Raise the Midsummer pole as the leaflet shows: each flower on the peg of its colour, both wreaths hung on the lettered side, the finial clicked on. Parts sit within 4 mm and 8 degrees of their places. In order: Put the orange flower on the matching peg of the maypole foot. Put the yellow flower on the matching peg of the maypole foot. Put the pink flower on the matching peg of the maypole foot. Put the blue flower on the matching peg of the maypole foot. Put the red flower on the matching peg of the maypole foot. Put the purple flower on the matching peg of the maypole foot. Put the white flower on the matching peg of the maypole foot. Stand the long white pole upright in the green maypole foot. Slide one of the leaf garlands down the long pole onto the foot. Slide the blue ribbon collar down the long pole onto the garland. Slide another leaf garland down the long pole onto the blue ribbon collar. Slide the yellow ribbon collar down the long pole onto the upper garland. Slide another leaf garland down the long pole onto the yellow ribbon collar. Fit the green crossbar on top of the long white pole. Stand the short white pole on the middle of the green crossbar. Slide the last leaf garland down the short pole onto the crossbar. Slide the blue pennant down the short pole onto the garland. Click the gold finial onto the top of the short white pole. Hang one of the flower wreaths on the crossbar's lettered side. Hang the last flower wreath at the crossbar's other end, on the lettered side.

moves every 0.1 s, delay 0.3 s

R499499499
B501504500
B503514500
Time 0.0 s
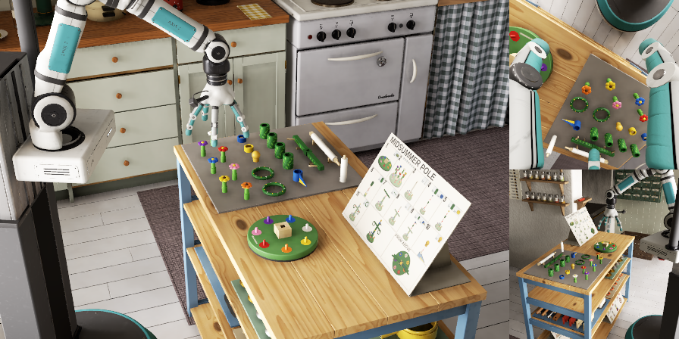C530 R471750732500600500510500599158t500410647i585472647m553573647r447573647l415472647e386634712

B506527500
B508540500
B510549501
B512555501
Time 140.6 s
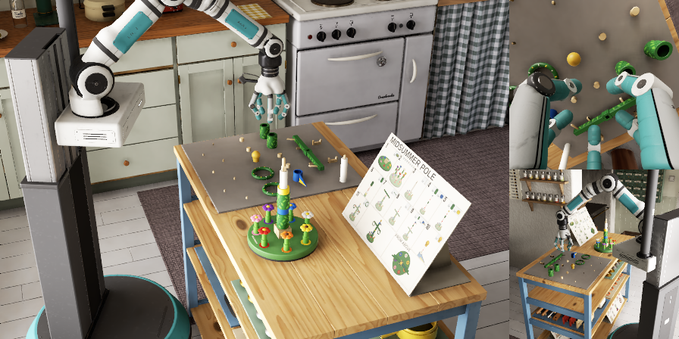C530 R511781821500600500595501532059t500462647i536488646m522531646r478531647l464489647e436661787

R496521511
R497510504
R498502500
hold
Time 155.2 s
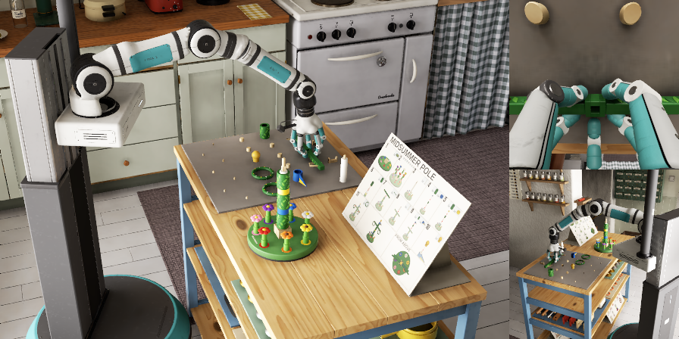C530 R547814815512599503557491582032t500473648i527492648m512520648r487518647l476494648e457699785

Ri473506483m497481490r507491493l517498491
Rm498481491r506492494
Ri473506483l516497492
Rm499480491
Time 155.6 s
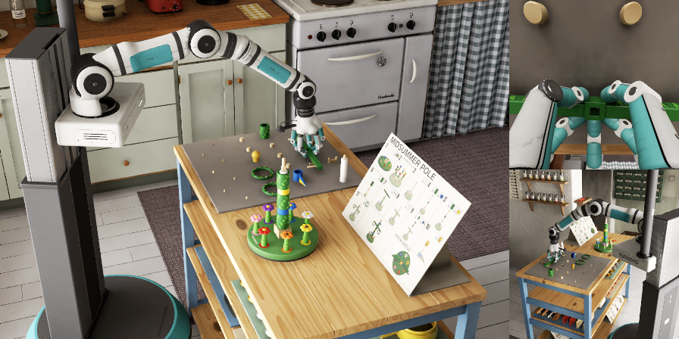C530 R547815815512599503557490582022t500475645i525493646m507518643r493510639l481497642e457699785

Ri476511484m499479490l516496492
Rt500517491i483514489m501481492r504493496l513494495
Rt500514493i488514492m505485495r501497498l508492497
Rl508492498
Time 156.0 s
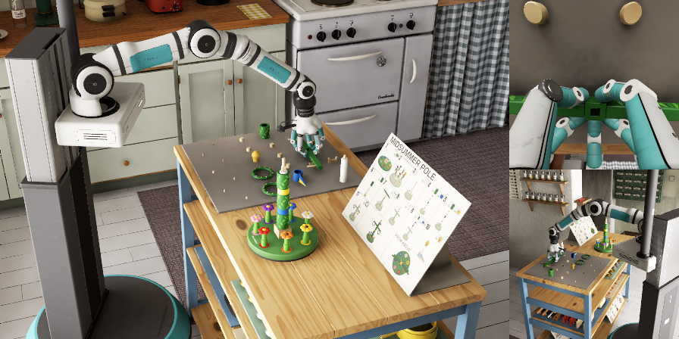C530 R547815815512599503557490582022t500475645i519487643m508519643r493510640l481497642e457699785

Ri488515491m506484495r501496498l508491498
Rm506483495
Ri487516491m507483495r501496498l508490498
hold
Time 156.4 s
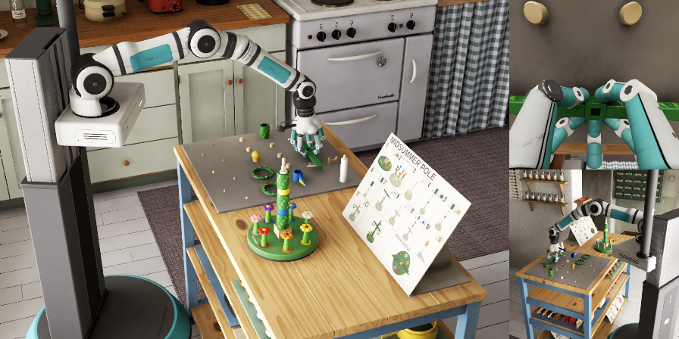C530 R547815815512599503557490582023t500475645i520488644m508519643r492511640l481497643e457699785

Rt500515492i487517490l508488497
hold
R499497499i487518489r501495497
R499488499i487519489m506482494l509488498
R498476499t499516492i486519489m506481494
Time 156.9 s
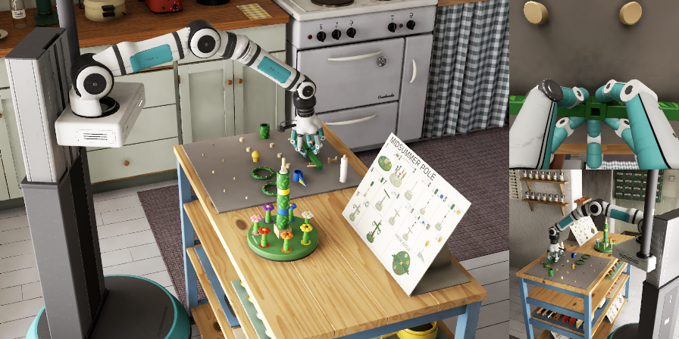C530 R547815815512599503557490582023t500475645i520489644m508519644r492511640l481497643e457699785

R497461496t499516491i486520488m506481493r502494496l510487497
R495452491t499517491i485520488m506480493r503494496
R490453480t499518490i484521486m505478491r504493494l512487495
R484459470500500501500t499519489i482522485m505477490r505492494l513487495
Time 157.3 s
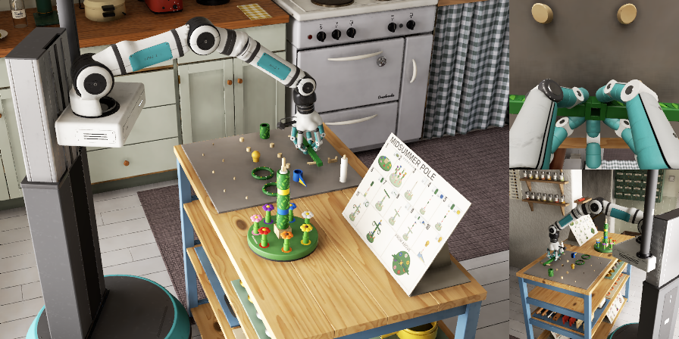C530 R547808815512599503557490582023t500476645i521489644m508519644r491510640l481497643e455691784

R480465462t499520488i481522483m504475489r506491493l514487494
R479470458500500502500t499520489i481523484m504474489l515486494
R478473457t499519489i482523484r506491493
R478473456499500501500t499519489l515485494
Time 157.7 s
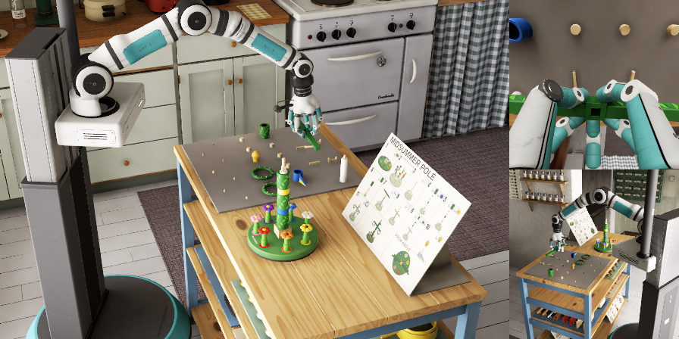C530 R542789805512599504557490582022t500476645i521489644m508519643r491510639l482497643e448672777

R477472456499500501500
R477472457499500502500
R478473457t499519489i483524484
R479473456
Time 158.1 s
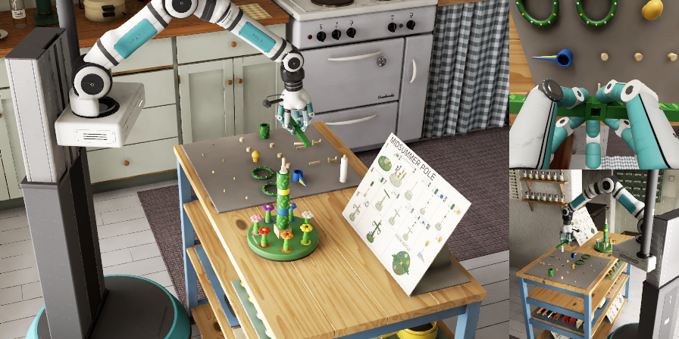C530 R532777786511599503557491582022t500476645i521490644m508519643r491509639l482497643e439657768

R478473456
R477472457499500502500
R477472457
R479473456
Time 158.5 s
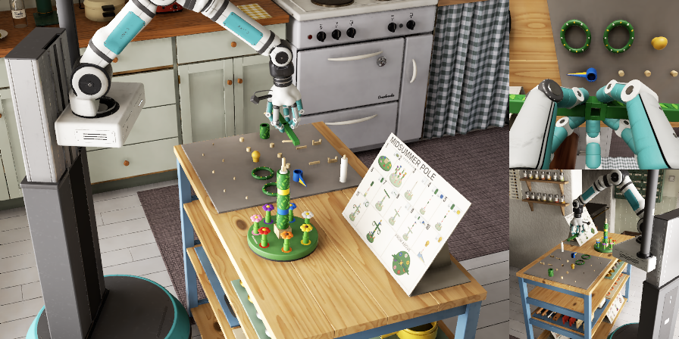C530 R522765767509600503557492582022t500476645i521490644m508519643r491509639l482497643e428646759

R480474455500500501500
R481475454499500502500t499520489m504474488r507491492
R488479452
R496484449
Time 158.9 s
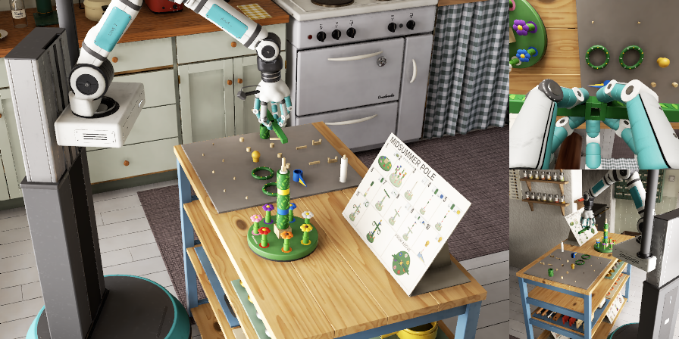C530 R511753748508600503557493582022t500476645i521490644m508519643r491509639l482497643e417639753

R505491447
R512497447t499520488
R516500447
R517501448
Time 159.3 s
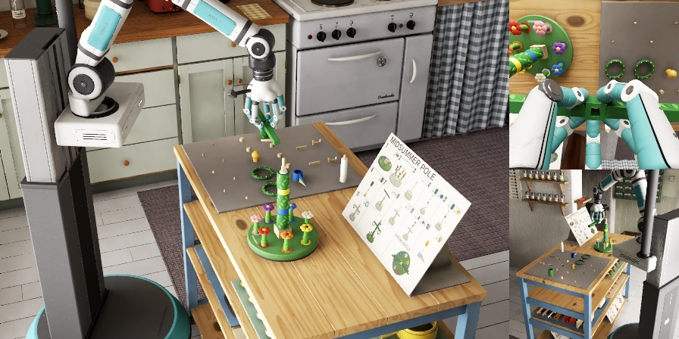C530 R507745727507600502558494582022t500476645i521490644m508519643r492509639l482497643e415639747

R517501450
R516501454
R512500464
R508500476
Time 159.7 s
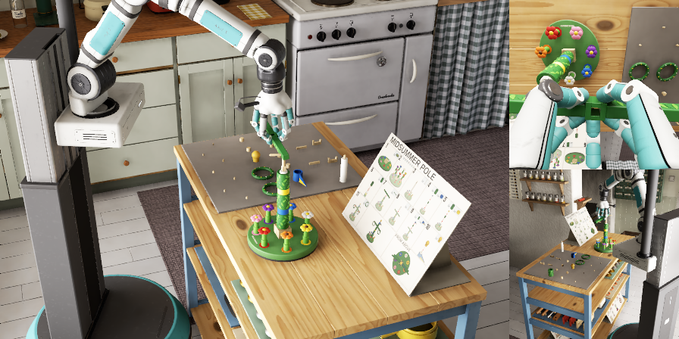C530 R514745703506600502557495582022t500476645i521490644m508519643r492509639l482497643e423646737

R503499489
R500499497t499520488r508491492
R499499500t499520488
Rt499520488
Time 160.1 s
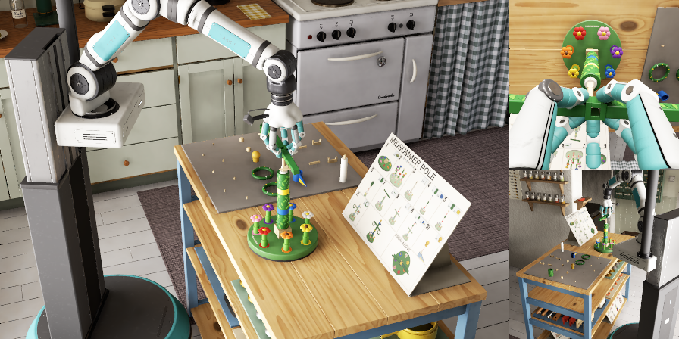C530 R519746689506600502558495582022t500476645i521490644m508519643r492509639l482497643e428651731

Rt499520488
Rt499520488
R499499501t499520488
R499499502t499520488
Rt499520488
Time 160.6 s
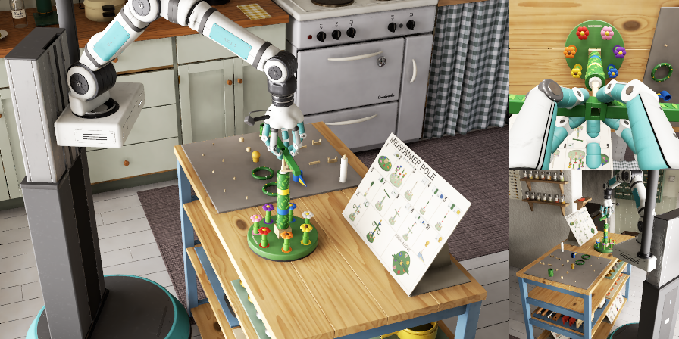C530 R519746689506600502558495582022t500476645i521490644m508519643r492510639l482497643e428651731

Rt499520488
Rt499520488i483524485
Rt499520488
R499500500500499502500t499521488
R499503499499497505500t499521488
R500505499498496507500t499521488
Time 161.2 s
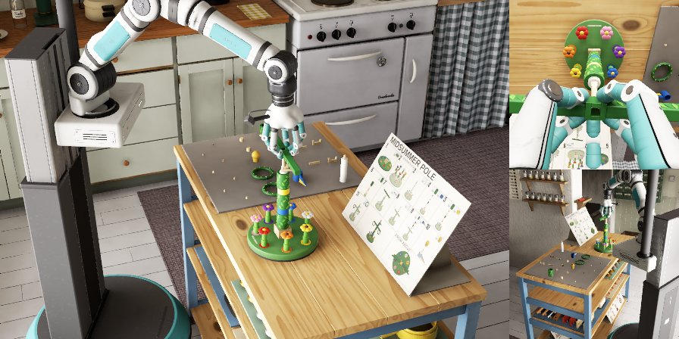C530 R519746689506600502558495582022t500476645i521490644m508519643r492510639l482497643e428651731

R501504500498495508500t498521488
R500504500t498521488
R499505500500499502500t498521488
R498504500t498521488
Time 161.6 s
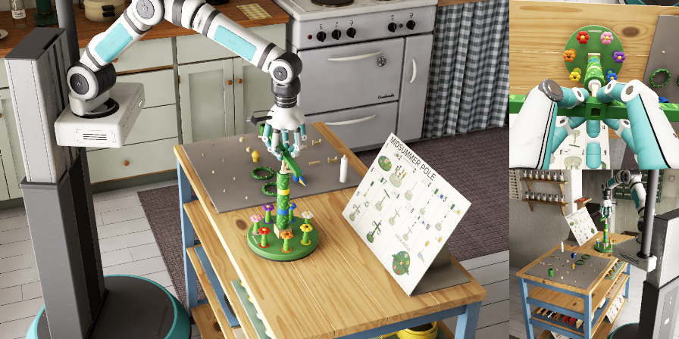C530 R519748689498600500554501584022t500476645i521490644m508519643r492510639l482497643e433656730

R498505500t498521487r509491491
R499505500t498521487
R499505500t498521487
R499504500t498521487
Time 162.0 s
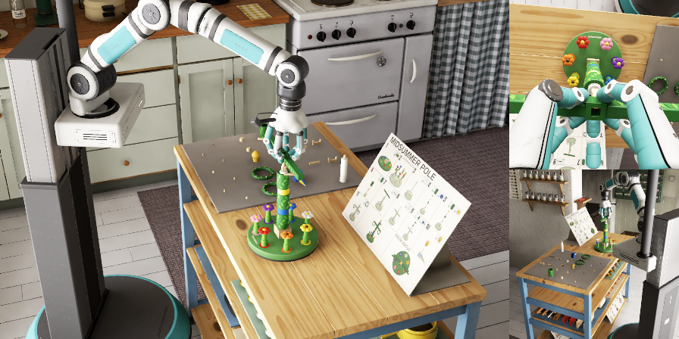C530 R519750689494600500552503585022t500476645i521490644m508519643r492510639l482497643e434657730

R498504500t498521487
R499504500t498521487
R499505500t498521487
R499505500t498521487
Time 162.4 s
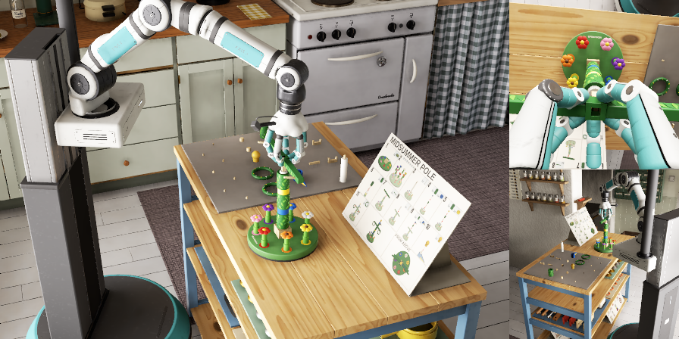C530 R519753689494600500552503585022t500476645i521490644m508519643r492510639l482497643e434658730

R499504500t498521487
R499504500t498521487
R499505500t498521487
R499505500t498521487
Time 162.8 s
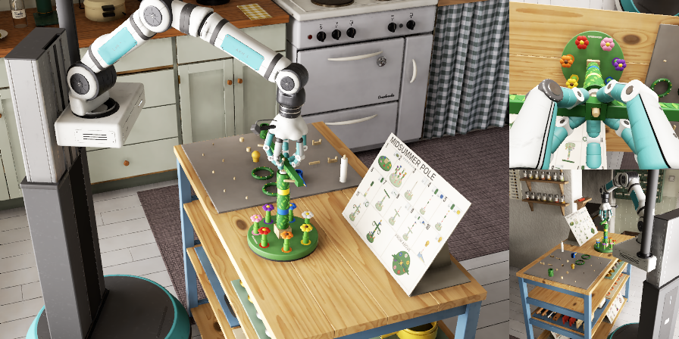C530 R519755689494600500552503585022t500476645i521490644m508519643r492510639l482497643e435658729

R499504500t498521487
R499504500t498521487r509490491
R498505500t498521487
R498504500t498521487
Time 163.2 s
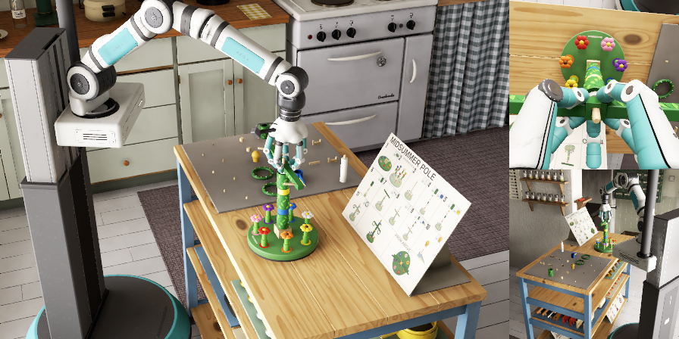C530 R519758689494600500552503585022t500476645i521490644m508519643r492510639l482497643e436659729

Rt498521487
Rt498521487
Rt498521487
Rt498521487
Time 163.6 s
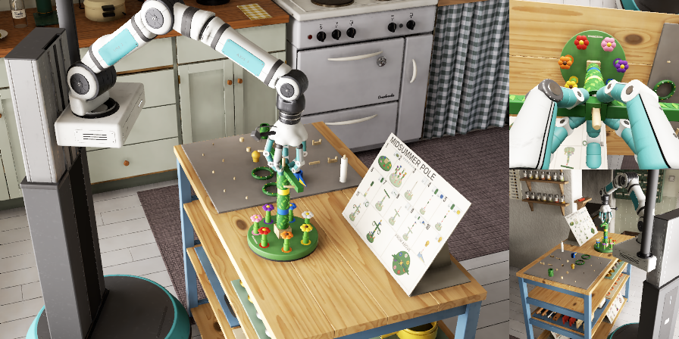C530 R519759689495600500552503585022t500476645i521490644m508519643r492510639l482497643e436660729

R499501500500501500500t499514492i488516491m503482493r506493494l510492496
R499499500500504500500t500503499i497504499m501496499r501498499l502498500
R499498500500505500500t500499500i501500500m500501500r500501500l499500500
R498498500500504500500
Rm501500500r500501500l499498500
Rt500500499i501501500m501500500r499501500
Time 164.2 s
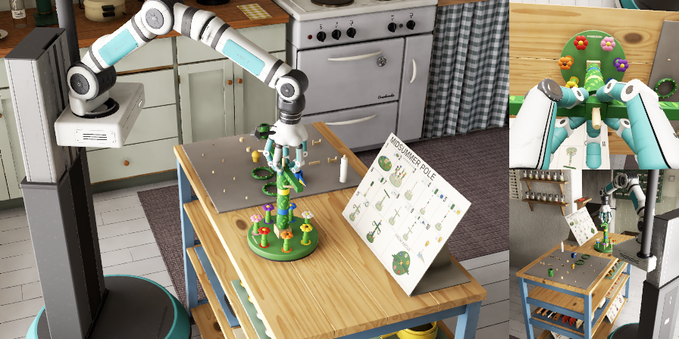C530 R519759689494600500556503583024t500474645i522488645m508520644r491510640l481498643e436660729

Rt500497500i503501500m503502500r498503500l497497500
Rt500491500i510500501m510507501r492511503l488493502
Rt500488501i514500501m513511502r490514505l484490503
Rt500492501m512508502r491513505
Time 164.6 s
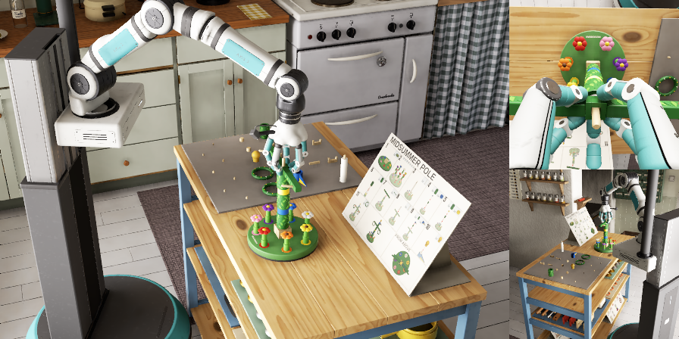C530 R519759689494600500557503582028t500473645i524488645m509522644r491512640l479497643e436660729

Rt500497501i505500501m506504502r494509504l494497502
Rt500501501m502500501
R500498500r498503502
R500493501r499502501
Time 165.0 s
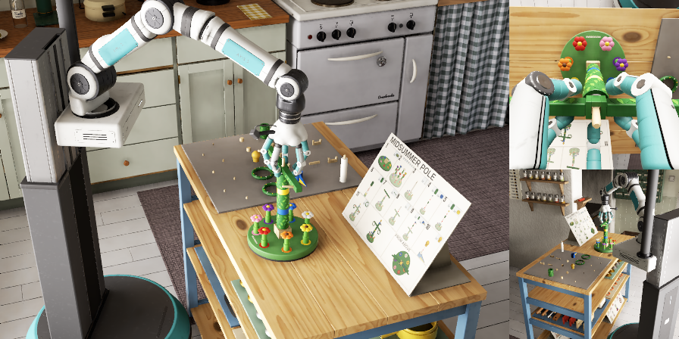C530 R519759689494600500557503582056t500462646i536488646m522531646r480526645l465488646e436659729

R500484501
R500470500
R497464506
R490472523
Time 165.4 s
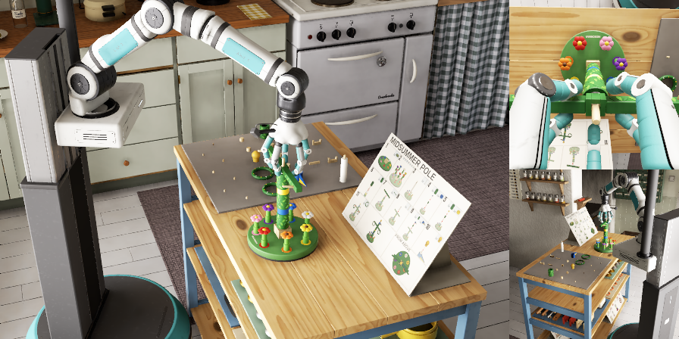C530 R519756689494600500557503582057t500463647i536488646m522530646r479529647l465489647e435659729

R485485540
R487496550500500499500
R494505552500500498500
R507513548501500497500
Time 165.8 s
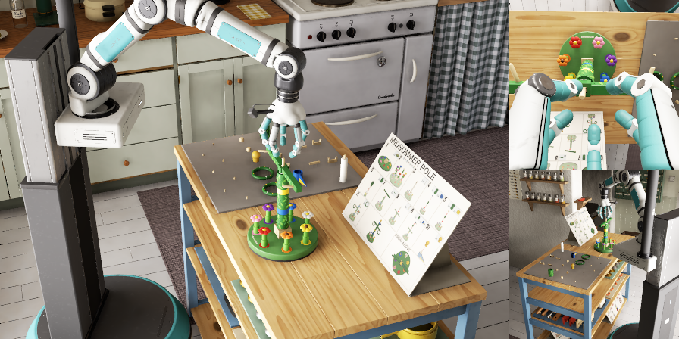C530 R516744699495600500557503582057t500463647i536488646m522530646r479529647l465489647e429651735

R519518544501500495500
R526521541501500494500
R527520540501500494500
R527520540501500494500
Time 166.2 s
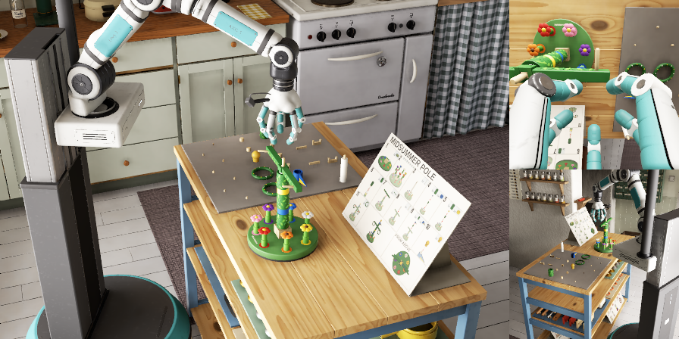C530 R520750720500600500557500582057t500463647i536488646m522530646r479529647l465489647e428648744

R528521540501500494500
R528521539501500494500
R528521539501501493500
R528520539501501493500
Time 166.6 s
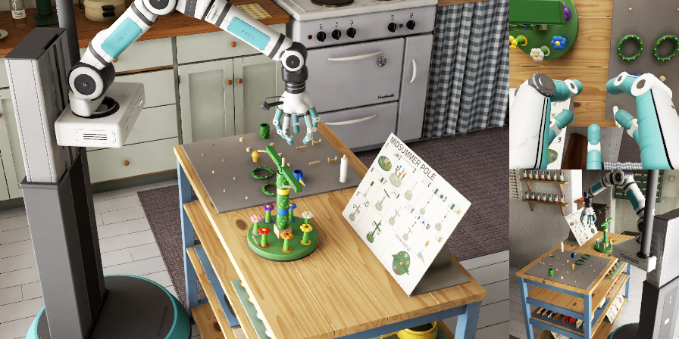C530 R534759738508600500557495582057t500463647i536488646m522530646r479529647l465489647e436654749

R528521538501500494500
R529524536501500494500
R530526532501500495500
R530529524501500496500
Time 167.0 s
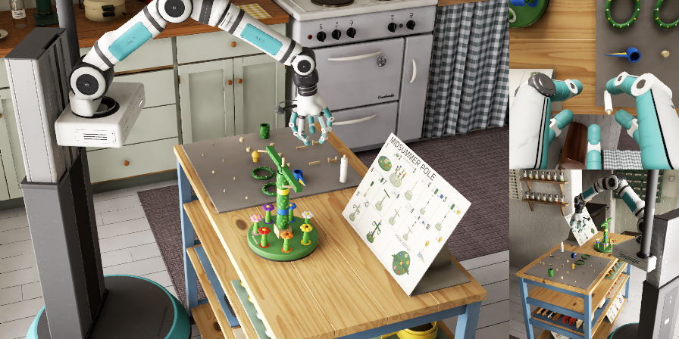C530 R547769755517599501557490581057t500463647i536488646m522530646r479529647l465489647e445663756

R529530517
R522525509
R513516504
R505506501
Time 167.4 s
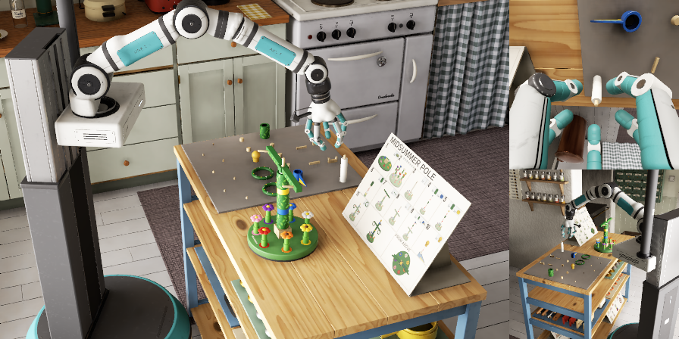C530 R561782767521598502557486581057t500463647i536488646m522530646r479529647l465489647e455679761

hold
hold
hold
hold
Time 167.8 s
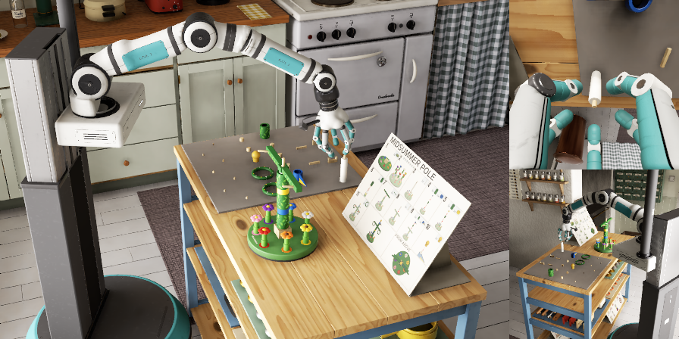C530 R565787768522598502557486581057t500463647i536488646m522530646r479529647l465489647e457685762

hold
R499499498
R499499497
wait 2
R505503502t500501500r501499500l501500500
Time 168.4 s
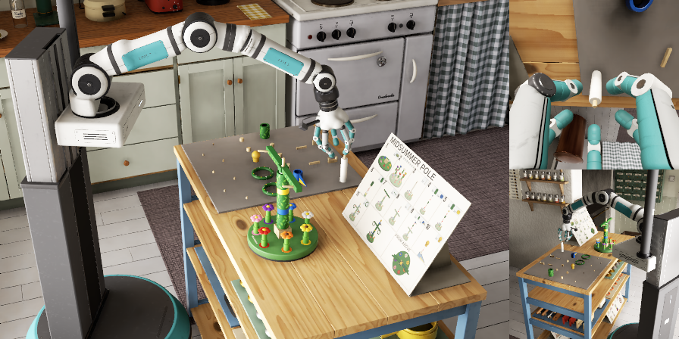C530 R565787768522598502557486581057t500463647i536488646m522530646r479529647l465489647e458685762

R512509504t500505500i496501500m498497500r503496500l504501500
R514517505t500508500i493502500m496494500r505494500l507502500
R512523504t500510500i490503500m494492500r506492500l510503500
R506526502500500499500t500511500i489504500m493491500r507491500l511504500
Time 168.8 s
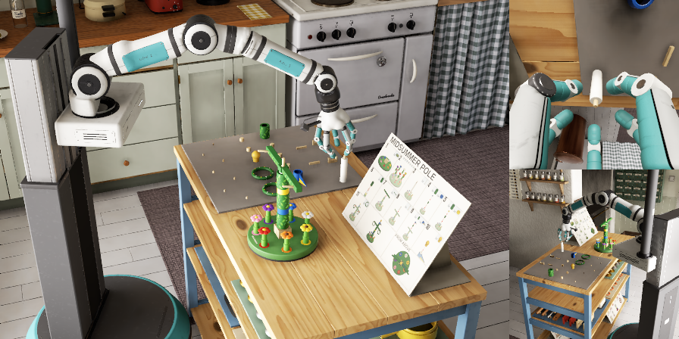C530 R568789769522598502557486581055t500465647i535488646m521529646r479528647l466489647e459690762

R501525500t500511500i489504500m493490500r507490500l511504500
R499520499t500506500i489504500m493490500r506491500l511504500
R499516499t500506500i495502500m497496500r503495500l506502500
R499509499t500504500i494502500m497496500r502496500l505501500
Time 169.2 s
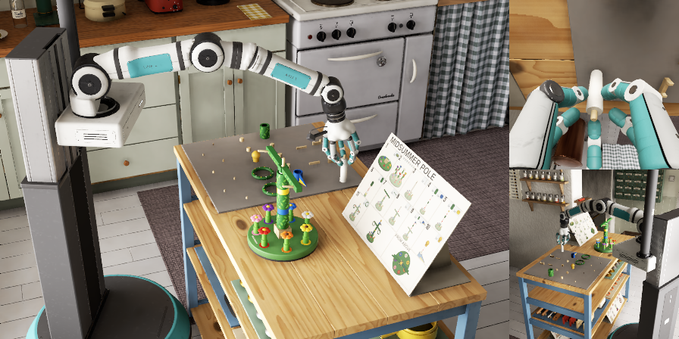C530 R572800770522598502557486581030t500478647i524492647m514520647r487519647l477493647e462703763

Rt500504498i495502497m497496497r504495497l506502497
Rt500509494i487504492m492488492r509487491l513504492
Rt500512492i483505489m489485489r512484487l517505489
Rt500511494i485505491m491487491r510486490l514505491
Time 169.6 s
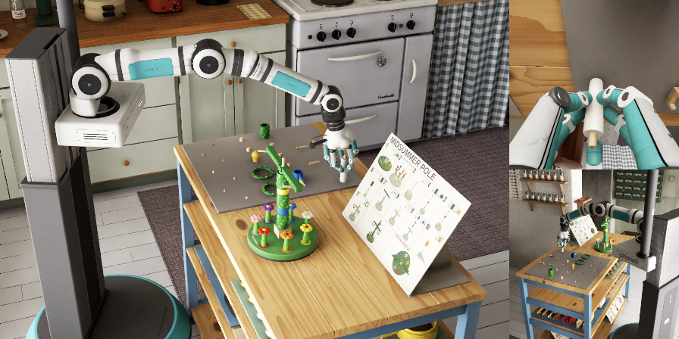C530 R572805770522597502557486581019t500483647i517494647m511515647r489514648l484495647e463706763

Rt500513493i482507489m488485489r512484488l517506489
Rt500514492i481507488m487484488r513483487l518506488
Ri480507487m487484487
Rr513483486
R499496499
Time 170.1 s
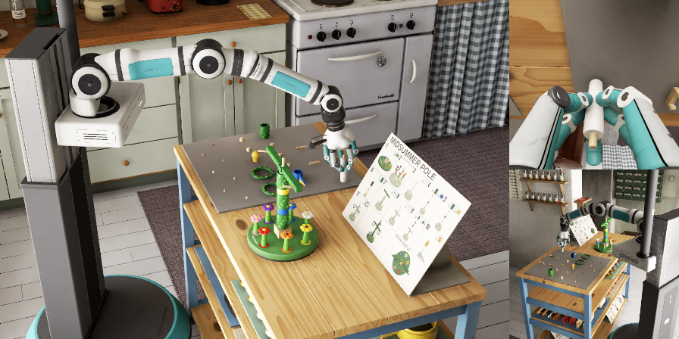C530 R572805770522597502557486581016t500484646i516495646m510513646r491513646l485495646e463706763

R499488499
R498477499
R497464497
R494455494
R487454486
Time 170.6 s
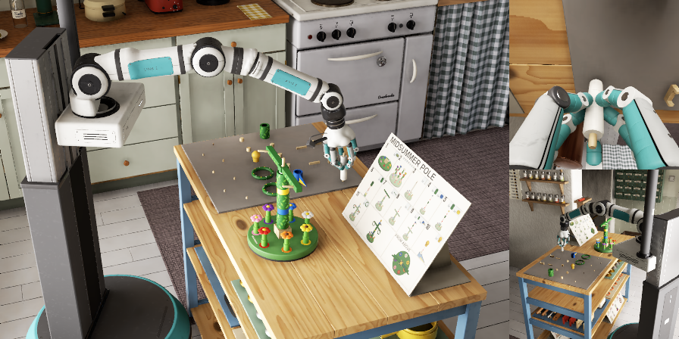C530 R572800770522597502557486581016t500484646i516494646m510513645r491512646l486495645e462702763

R481457478
R477460473
R474463471
R474464470
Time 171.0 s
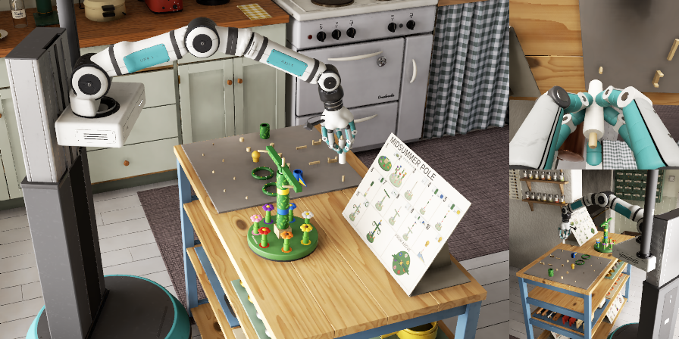C530 R567781765523597502557485581016t500484646i516494646m510513645r491512646l486495645e457684760

R474464470
R474464470
R474464469
R474464470
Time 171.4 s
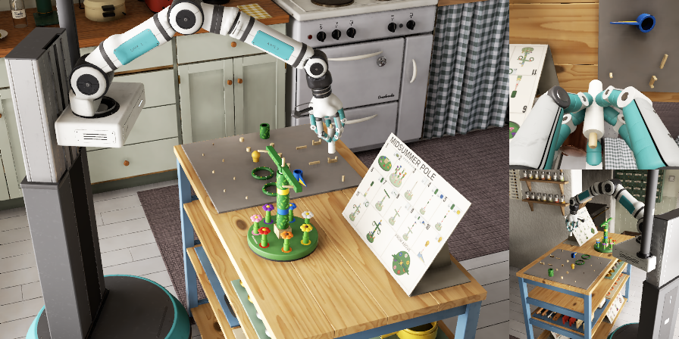C530 R556765752523597502556485581016t500484646i516494646m510513645r491512646l486495645e446665755

R474464470
R474464469
R475465469i481508487r514484487l517507489
R475469467
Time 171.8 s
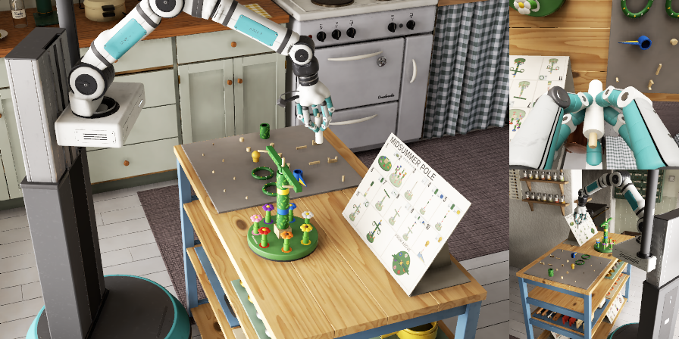C530 R544750739523597502556485581016t500484646i516494646m510513645r491512646l486495645e435652750

R475473463
R476480458
R478488454
R480495452
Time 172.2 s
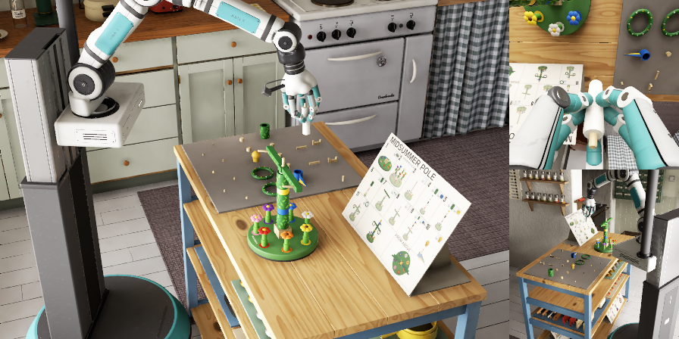C530 R533736725523597502556485581016t500484646i516495646m510513645r491512646l486495645e423644746

R481500451
R482502453
R483502457
R487501466
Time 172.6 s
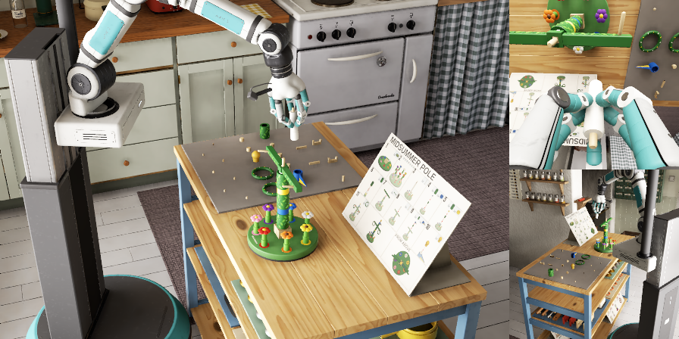C530 R523733704523597502556485581016t500484646i516495646m510513645r491512646l486495645e418642740

R491500477
R495500489
hold
hold
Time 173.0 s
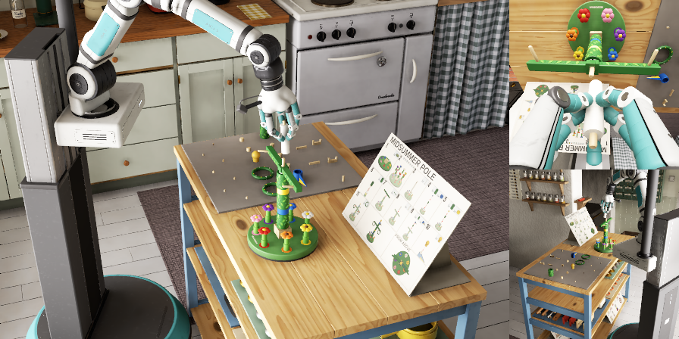C530 R517734689522597502556485581016t500484646i516495646m510513645r491512646l486495645e417643734

hold
hold
R499498501
hold
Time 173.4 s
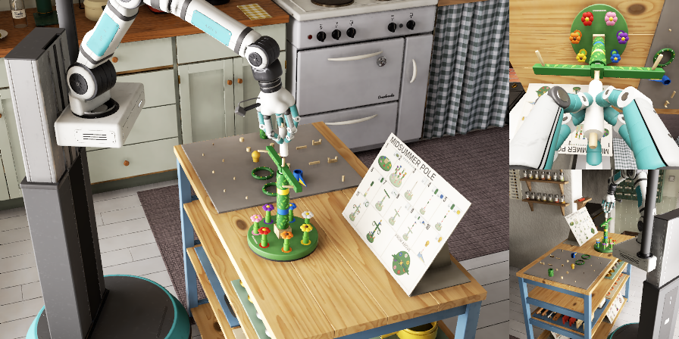C530 R517734689522597502557486581016t500484646i516495646m510513645r491512646l486495645e417643734

R499499501
hold
hold
hold
R499501499500500502500t500514491i481509487m486484487l517506489
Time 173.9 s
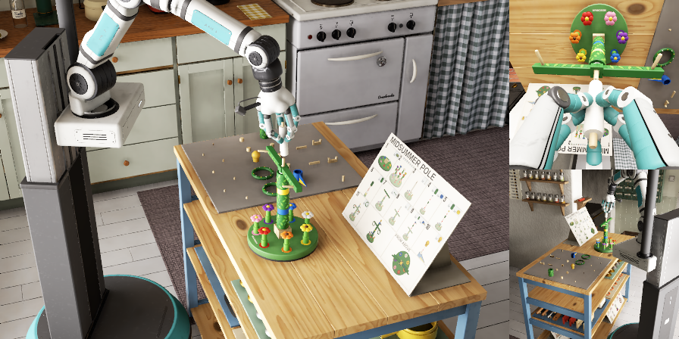C530 R517734689522597502557486581016t500484646i516495646m510513645r491512646l486495645e417643734

R500504499500500505500
R500505499500500504500
R500505500500500502500
R498504500
R498504500
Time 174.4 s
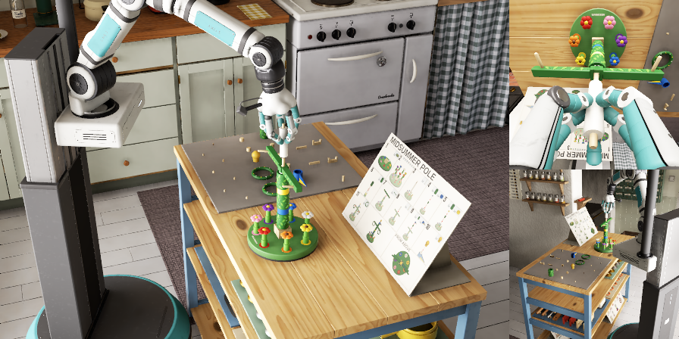C530 R517736689518598502557488581016t500484645i516495646m510513645r491513646l486495645e420645733

R499504500
R499505500
R499505501
R499505500
